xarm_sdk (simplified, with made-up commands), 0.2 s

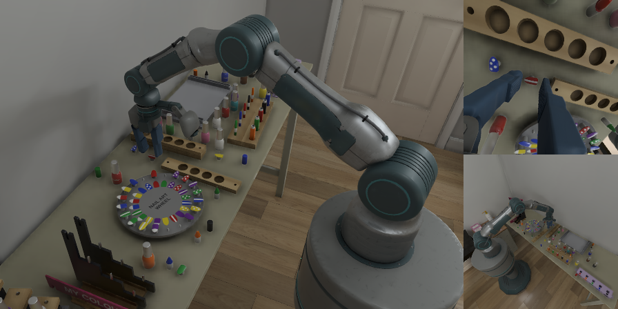R 703 37 839, -9 -3 -100, -94 -33 9, 34. Base. Camera -62 692 1672, 45 -62 -64, -78 -62 5
arm.set_servo_cartesian([702.7, 37.3, 839.0, 174.6, 0.1, -70.8])
arm.set_gripper_position(323)
base.move(0.0, 0.0, 0.0)

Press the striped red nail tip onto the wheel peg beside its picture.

arm.set_servo_cartesian([703.0, 38.2, 838.7, 174.6, 0.1, -70.8])
